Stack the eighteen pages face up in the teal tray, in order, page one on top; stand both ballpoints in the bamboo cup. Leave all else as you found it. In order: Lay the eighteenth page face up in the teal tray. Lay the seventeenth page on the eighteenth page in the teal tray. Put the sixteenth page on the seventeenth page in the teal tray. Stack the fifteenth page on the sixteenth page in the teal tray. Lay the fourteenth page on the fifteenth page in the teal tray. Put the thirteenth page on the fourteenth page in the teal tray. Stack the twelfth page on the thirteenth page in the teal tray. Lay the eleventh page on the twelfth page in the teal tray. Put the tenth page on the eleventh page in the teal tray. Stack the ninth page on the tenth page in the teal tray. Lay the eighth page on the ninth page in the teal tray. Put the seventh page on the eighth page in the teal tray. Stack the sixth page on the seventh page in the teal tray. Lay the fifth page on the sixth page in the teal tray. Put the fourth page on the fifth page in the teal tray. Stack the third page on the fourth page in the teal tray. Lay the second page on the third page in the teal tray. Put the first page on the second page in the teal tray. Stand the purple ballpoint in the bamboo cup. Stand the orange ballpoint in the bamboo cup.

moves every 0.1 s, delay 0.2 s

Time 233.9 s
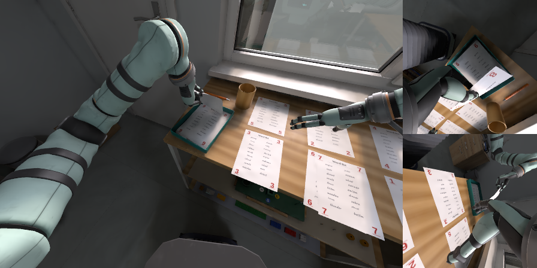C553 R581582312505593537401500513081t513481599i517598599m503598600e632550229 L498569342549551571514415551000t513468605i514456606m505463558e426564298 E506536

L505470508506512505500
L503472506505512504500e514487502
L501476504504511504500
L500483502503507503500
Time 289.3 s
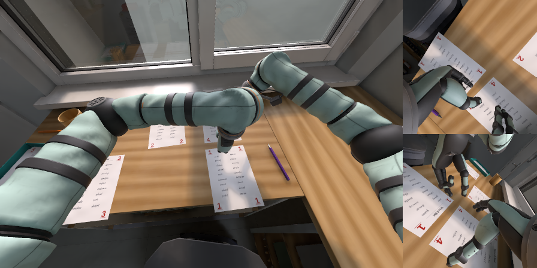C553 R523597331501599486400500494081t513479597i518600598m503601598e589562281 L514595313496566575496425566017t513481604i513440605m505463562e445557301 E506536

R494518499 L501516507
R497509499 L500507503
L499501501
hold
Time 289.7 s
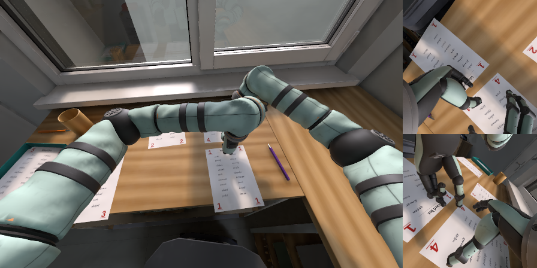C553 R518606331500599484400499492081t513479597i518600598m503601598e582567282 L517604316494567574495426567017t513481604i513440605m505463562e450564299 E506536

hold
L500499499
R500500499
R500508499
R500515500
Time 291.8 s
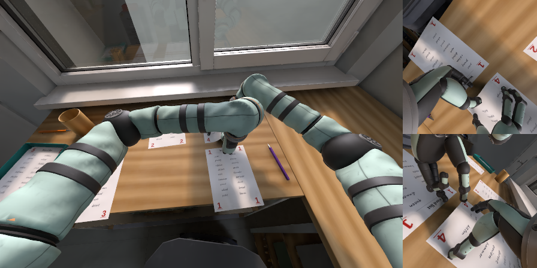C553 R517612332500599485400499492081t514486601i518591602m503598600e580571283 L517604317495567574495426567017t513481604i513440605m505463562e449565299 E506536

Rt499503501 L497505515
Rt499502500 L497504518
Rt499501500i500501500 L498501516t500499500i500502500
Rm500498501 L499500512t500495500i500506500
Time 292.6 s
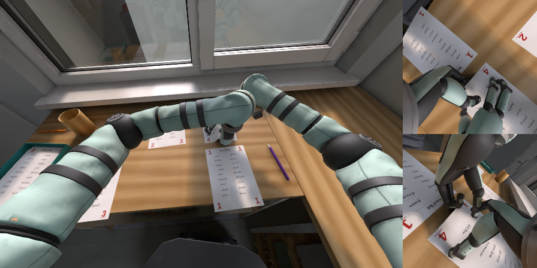C553 R517612332500599485400499492081t514487601i518591602m504597600e580571283 L516607327494567574495426567010t513477604i513445606m505463562e449567299 E506536

R501485498t499497499i500504499m500500501 L499499497t500496500i501506500
R505471499t499494497i500506497m500502499 L500498497502500501500t500496500i501506500
R512461499i500505497 L500497497504500501500t500496500i501506500
R519460497502500500500 L500498497504500500500t500496500i501506499
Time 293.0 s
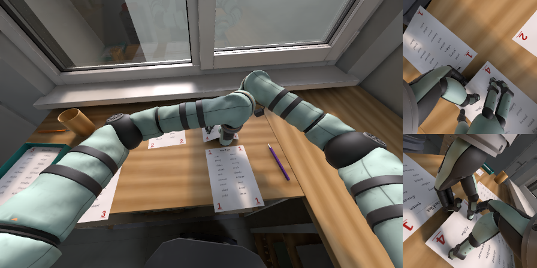C553 R517608331500599484400499492081t513485601i518594602m504597601e580569282 L516607326494567574495426567003t513473604i514451606m505463562e449567298 E506536

R525465495505500500500 L500499497504499500500t500496500i501507498
R531474491509500500500 L500498497505499499500t500496500
R537481488512500501500 L499497497506498498500t499495500
R540485485514500501500 L499496497506498497500t500494500e497507498
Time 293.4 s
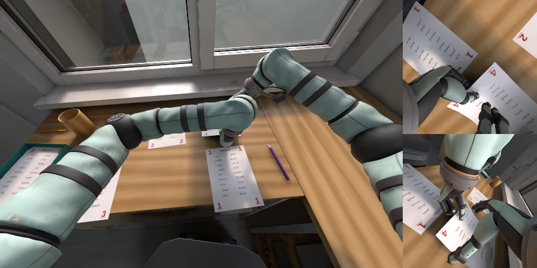C553 R527592331500600491400499492081t512481598i518598599m504598600e589561281 L516607325494562578495421561000t513469605i514457605m505463562e449567298 E506536

R541488484515500501500 L499496497506497497500t500493500
R542489484515500501500 L499495498505496495500t500494498i500503499
R542490484515500501500 L499492499505496494500t501492497i501506498m500500498
R539490486515500501500 L499490499504496493500i501507498m500500497
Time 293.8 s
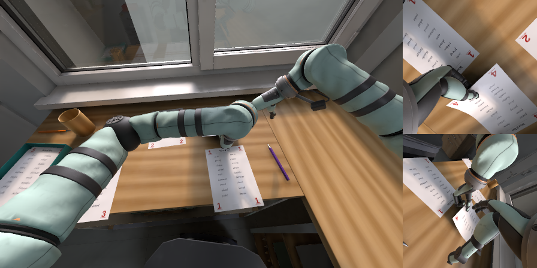C553 R545587325499599513400500492081t512481598i518598599m504598600e607561269 L516606325493555583489416554000t512468606i514456606m505463562e448569298 E506536

R535491487513499501500 L499490499504495493500
R526493490509499500500 L498493499503497495500m500500497
R514495494505500500500e509496486 L498496499501499498500
R506497497
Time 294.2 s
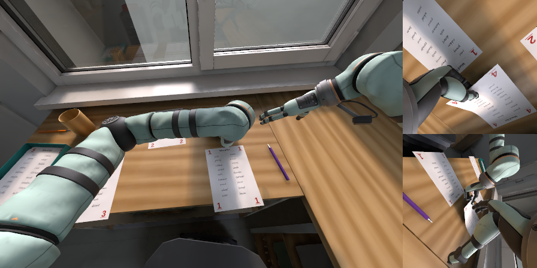C553 R561583320497594534400500492081t512481598i518598599m504598600e621561252 L516602325493550586477415547000t512468605i514457606m505463559e445569298 E506536

R501499499501500500500
hold
hold
L500481500
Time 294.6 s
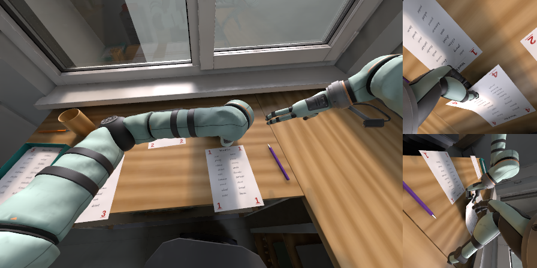C553 R564582319497593538400500492081t512481598i518598599m504598600e624560247 L515602325493550586476415547000t512468605i514457606m505463558e444569298 E506536

L500464501500500499500
L499458501
L498457501
R499498499 L499455501e503472503
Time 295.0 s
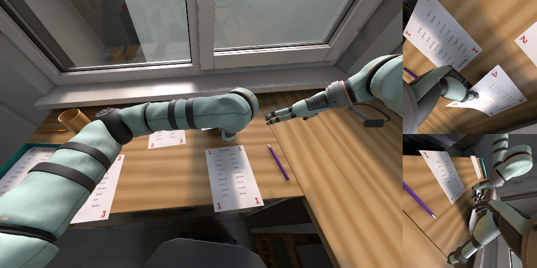C553 R564582319497593537400500492081t512481598i518598599m504598600e624560247 L516592325493550586475415547000t512468605i514457606m505463558e445564300 E506536

L499453501
L498452501
L498452501
L499455501
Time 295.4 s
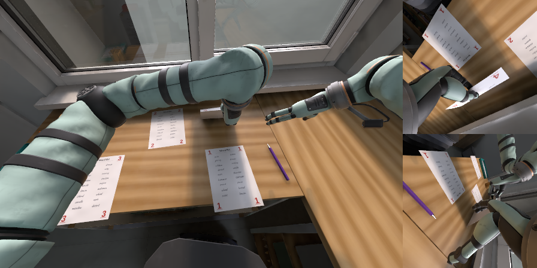C553 R564582320497593537400500492081t512481598i518598599m504598600e624560248 L515573326493550586475415547000t512468605i514457606m505463558e446550302 E506536

L499461501
L499473501
L499484500
hold
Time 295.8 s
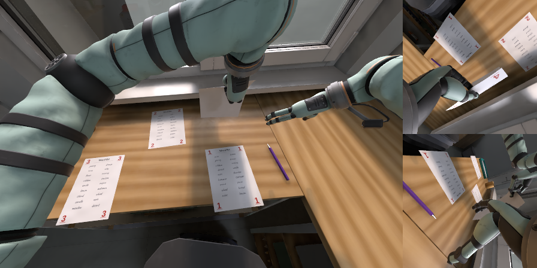C553 R564582320497593537400500492081t512481598i518598599m504598600e624560248 L515555327493550586475415547000t512468605i514457606m505463558e447534301 E506536

L498497499
Le502506501
hold
hold
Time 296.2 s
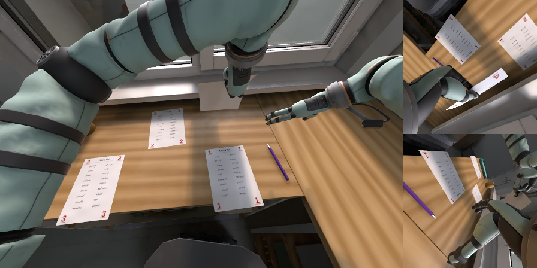C553 R564582320497593537400500492081t512481598i518598599m504598600e624560248 L515552327493550586475415547000t512468605i514457606m505463558e447532300 E506536

hold
hold
hold
hold
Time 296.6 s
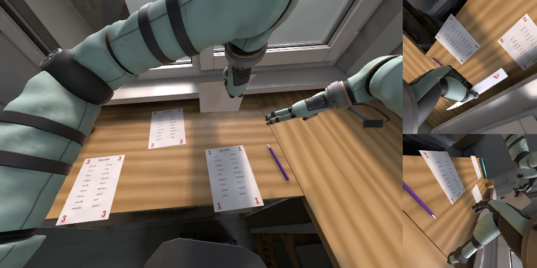C553 R564582320497593537400500492081t512481598i518598599m504598600e624560248 L515552327493550586475415547000t512468605i514457606m505463558e447532300 E506536

hold
hold
hold
hold
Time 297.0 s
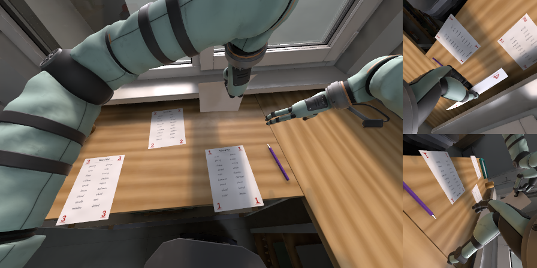C553 R564582320497593537400500492081t512481598i518598599m504598600e624560248 L515552327493550586475415547000t512468605i514457606m505463558e447532300 E506536

hold
B497504502
B491512504
B484521507
L494496496501500499500 B479529511
B474536514
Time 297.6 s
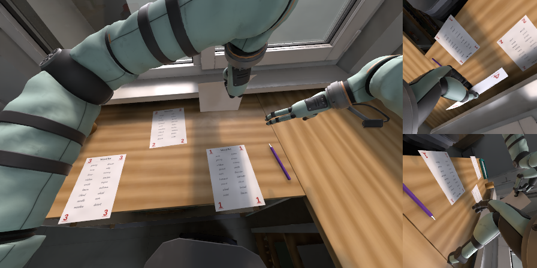C553 R563583319496593537400499492081t512481598i518598599m504598600e622559247 L515553327493550586476415548000t512468605i514457606m505463558e445532299 E506536

B469542515
B465547517
B462550519
B461552520
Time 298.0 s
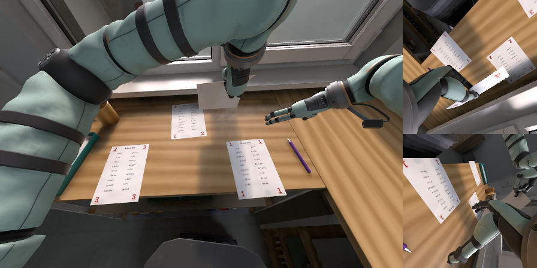C553 R564582319497593537400500492081t512481598i518598599m504598600e624559247 L515552327493550586475415547000t512468605i514457606m505463558e446532300 E506536

B461553520
B461552519
B463550518
B466546517
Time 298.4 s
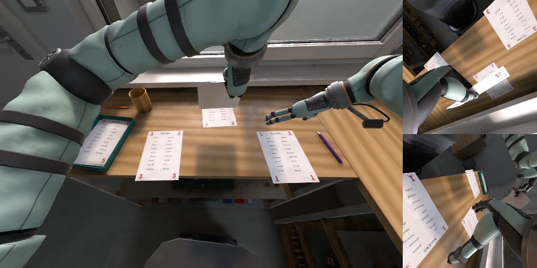C553 R564582319497593538400500492081t512481598i518598599m504598600e624560248 L515552327493550586475415547000t513468605i514457606m505463558e447532301 E506536

B469541516
B474535513
B480528510
B486519507
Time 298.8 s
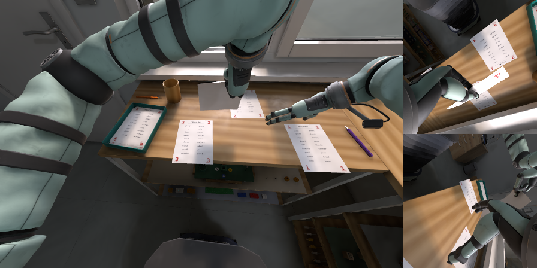C553 R565582320497593537400500492081t512481598i518598599m504598600e625560248 L516552327494550586475415547000t513468605i514457606m505463558e448533301 E506536

B492511504
hold
hold
hold
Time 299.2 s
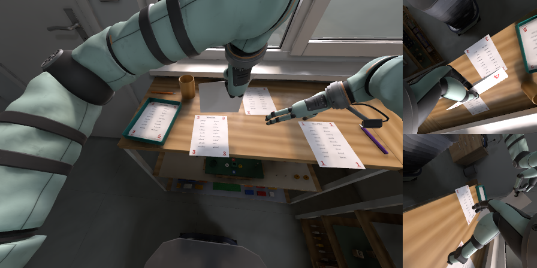C553 R565582320497593537400500492081t512481598i518598599m504598600e625560248 L516552328494550586475415547000t513468605i514457606m505463558e448533301 E506536

hold
hold
hold
hold
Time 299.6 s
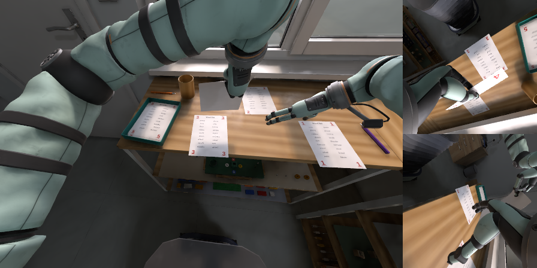C553 R564583319497593537400500492081t512481598i518598599m504598600e624560247 L515552327493550586475415547000t513468605i514457606m505463558e447532300 E506536

hold
hold
hold
L478497507500504502500
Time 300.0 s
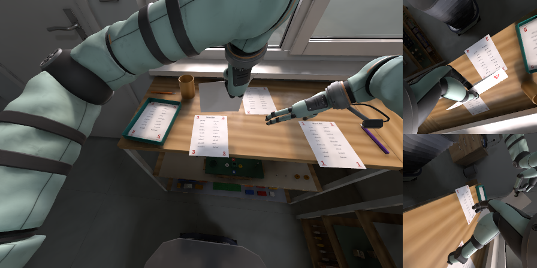C553 R564582320497593537400500492081t512481598i518598599m504598600e624560248 L515552327493550586475415547000t513468605i514457606m505463558e447533300 E506536

L458496516500508504500
L450496519500510505500
L450496519501510505500
L452496519501510505500e464516496
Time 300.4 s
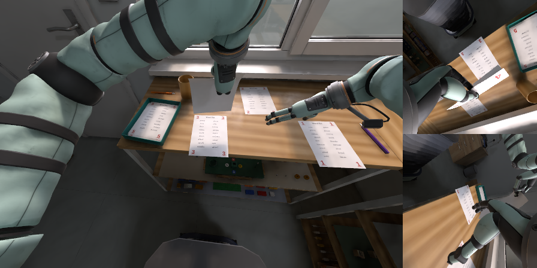C553 R564582320497593537400500492081t512481598i518598599m504598600e624560248 L506552331497550587481415548000t513468605i514457606m505463558e438534301 E506536

L453496518500509505500e468517495
L453496518500509506500
L452496519501510506500
L452496519501509505500
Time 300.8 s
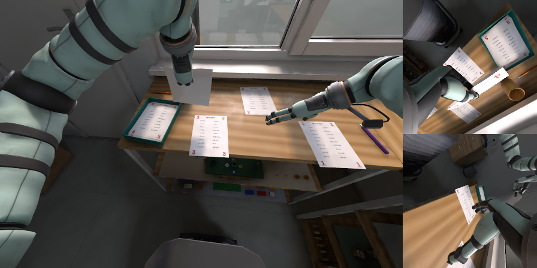C553 R564582320497593537400500492081t512481598i518598599m504598600e624560247 L486551340507549587495413550000t512468605i514457606m505463558e422540299 E506536

L453496518501509505500
L457496517501508504500e483514492
L462497515500505503500e486509493
L468497512500502502500e487502493
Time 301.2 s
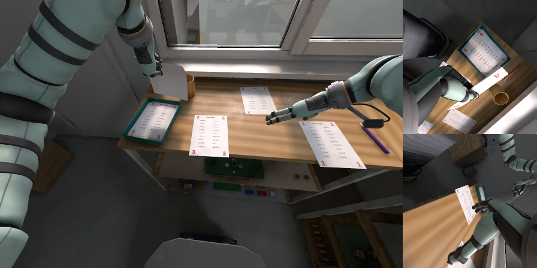C553 R564582319497593537400500492081t512481598i518598599m504598600e625560247 L465549348517550585509413549000t512468605i514457606m505463558e409544294 E506536

L474499509
L480504505500500499500
L485511502500498497500
L490519497500496495500
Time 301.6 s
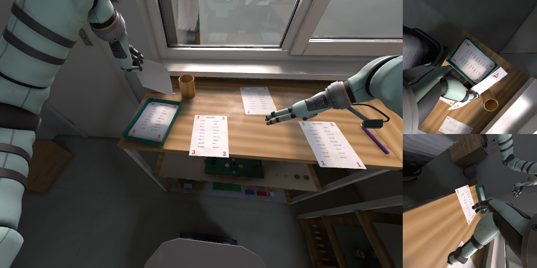C553 R564582320497593537400500492081t512481598i518598599m504598600e625560247 L451549355520550584514414548000t512468605i514457606m505463558e402547291 E506536

L495526492499496494500
L496529487498496492500
L495531482497495491500
L493533477498495493500
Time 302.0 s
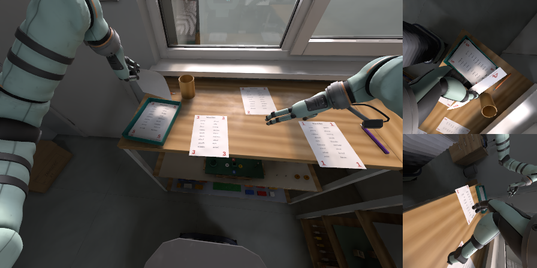C553 R564582320497593537400500492081t512481598i518598599m504598600e625560247 L446558354520550585506413549000t512468605i514457606m505463558e398554288 E506536

L492534474498496494500e484530478
L492536474e487531478
L493537476498499499500e490529478
L494537480497500500500
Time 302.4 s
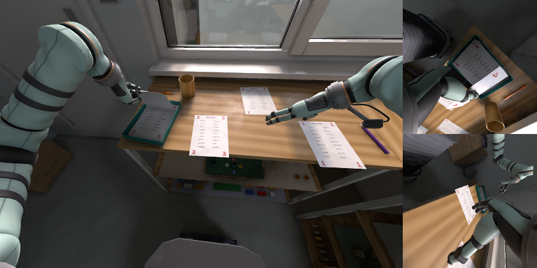C553 R564582320497593537400500492081t512481598i518598599m504598600e625560248 L444573345520550585492415552000t512468605i514457606m505463558e390566279 E506536

L495536483
L496534486
L497529489499500500500
L498519493e503517491
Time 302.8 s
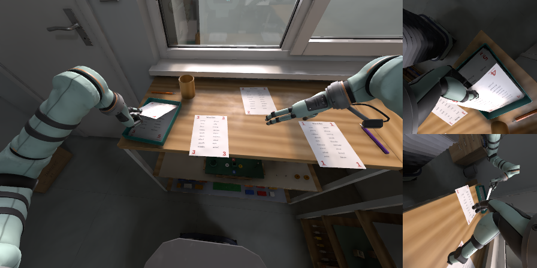C553 R564582320497593537400500492081t512481598i518598599m504598600e625560248 L441590336520552583491416554000t512468605i514457606m505463558e385578268 E506536

L499509496e504511496
L500503497
hold
hold
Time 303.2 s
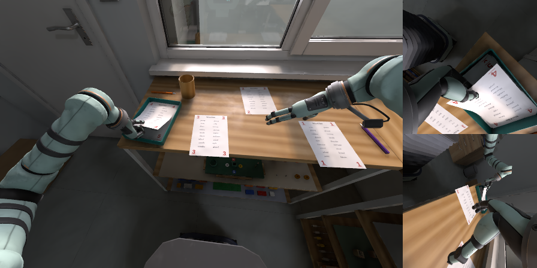C553 R564582320497593537400500492081t512481598i518598599m504598600e625560248 L440600333520553583491417555000t512468605i514457606m505463558e385585263 E506536

hold
L500497501
L500496501t500496498i500502499m500500501
L500495501499500500500t500503499i499494500m500500503
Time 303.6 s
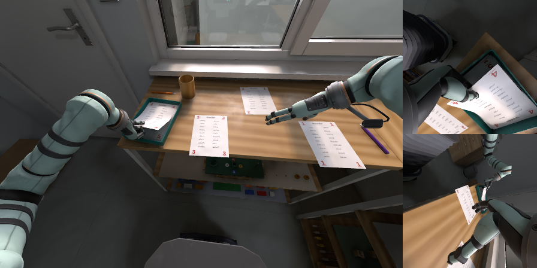C553 R564582320497593537400500492081t512481598i518598599m504598600e625560248 L440600333520553583491417555000t512468605i514457606m505463558e385586263 E506536

L500495500t500508499i498488500m500500504
L498495493t500508499i498484500m500500504
L496495485i499488500
L495495481i500495499
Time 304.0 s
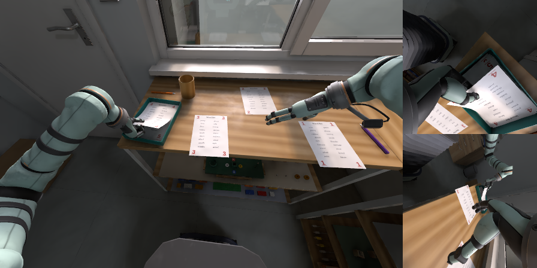C553 R564582320497593537400500492081t512481598i518598599m504598600e625560248 L440599333520553582492417556002t512473605i513452606m505463561e385584264 E506536

L495494481t500501500
L497487488
L499478495e496485506
L499471498e497480510
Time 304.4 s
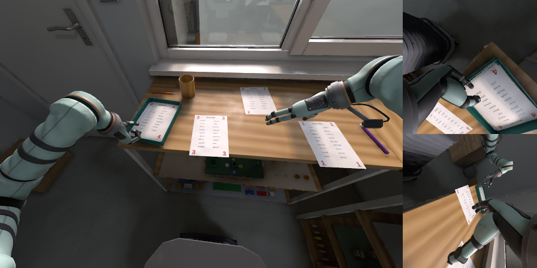C553 R564582320497593537400500492081t512481598i518598599m504598600e625560248 L438596326520553582491417555011t512477604i513444605m505463562e381582259 E506536

L499468498e496474510
L500468499e497474510
L500470499e499478509
L500479499
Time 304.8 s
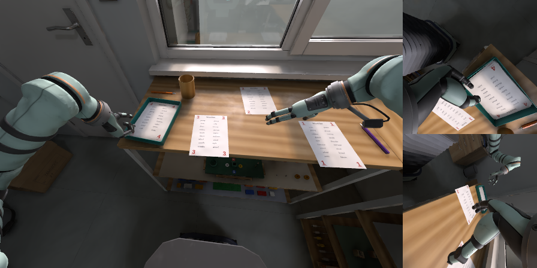C553 R564582320497593537400500492081t512481598i518598599m504598600e625560248 L438584325519553582492417556011t512477604i513444605m505463563e378572262 E506536

L500488499
hold
L500497499
L500498499
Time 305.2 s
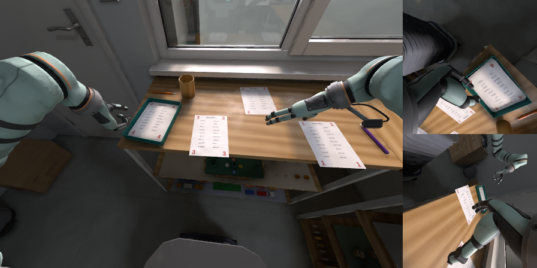C553 R564582320497593537400500492081t512481598i518598599m504598600e625560248 L438577325519553582492417556011t512477604i513444605m505463563e377564264 E506536

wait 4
L501499499
hold
hold
hold
R512499485503503500500 L520505492501499502500
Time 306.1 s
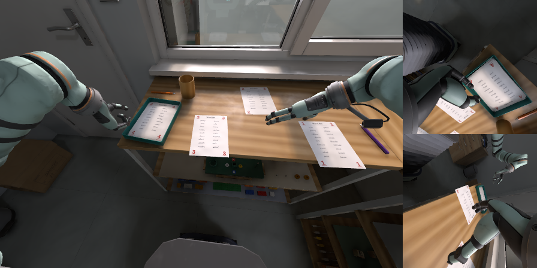C553 R564582320497593537400500492081t512481598i518598599m504598600e625560248 L438577325520553582492417556011t512477604i513444605m505463563e377564265 E506536

R524499472506505500500 L541512485501499503500
R528499467508505500500 L549513482501500503500e526506532
R528499466508506500500 L549513482501500503500e532508534
R527500467507506500500e510482445 L548514483501499503500e536506534
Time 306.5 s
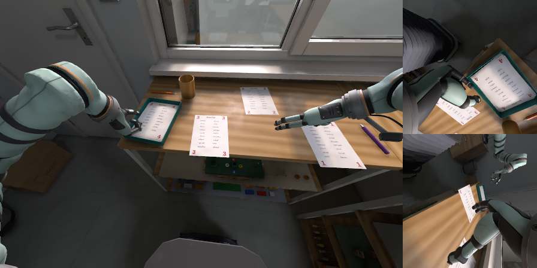C553 R571582312499590543400500497081t512481598i518598599m504598600e629558238 L449580321517553583494417555011t512477604i513444605m505463563e381564270 E506536

R524500468506505500500e505496449 L547514483501499502500e540504533
R522501470506505500500e502514455 L547515483501500502500e544504531
R521500474505505500500 L547514483501500502500e548503529
R516499482503503500500 L548514483501499503500e551502526
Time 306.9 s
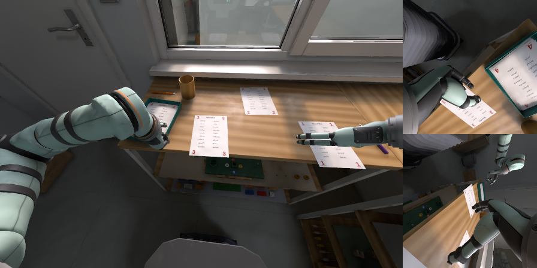C553 R582582299503585553400500505081t512481598i518598599m504598600e634552214 L471588314514552584497415553011t512477604i513444605m505463563e396566285 E506536

R510500489502502500500 L547514483500499503500e554502521
L546514483500500502500e554503515
R500499498 L546514483501500502500e555504510
R499498499 L546514483501500502500e555505505
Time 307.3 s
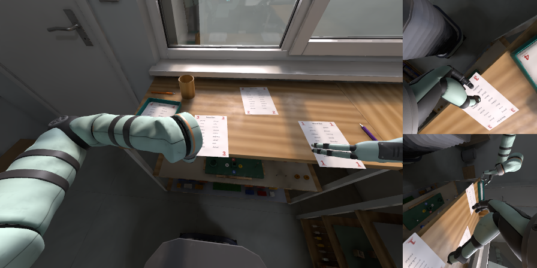C553 R588583292505582558400500510081t512481598i518598599m504598600e633560201 L492594307510551585500414551011t512477604i513444605m505463563e419566297 E506536

L544515484501500502500e552507500
L537518489500500501500e541514495
L527521495500500501500e528521491
L515523501
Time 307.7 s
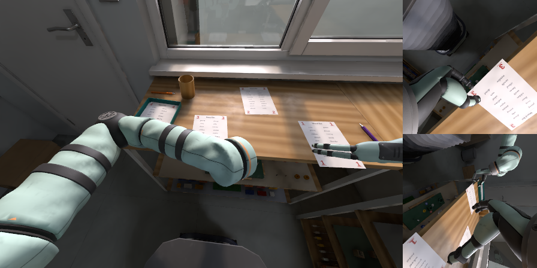C553 R588583292506582557401500510081t512481598i518598599m504598600e633560200 L512602300507549587504413549011t512477604i513444605m505463563e444566300 E506536

L505522505
L500516505
L499508502
L500502500
